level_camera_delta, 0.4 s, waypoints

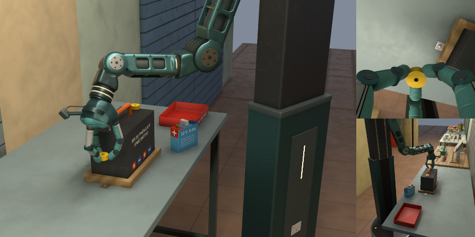R -204 537 1168, 1 100 1, 49 -2 87, 22, tips 0 -18 152, 17 10 152, -18 10 152. Base. Camera 1450, 0 35 94, 100 0 0

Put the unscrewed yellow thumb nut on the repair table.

R497586458500514501486t500520490i474487483m526485483 B500500500
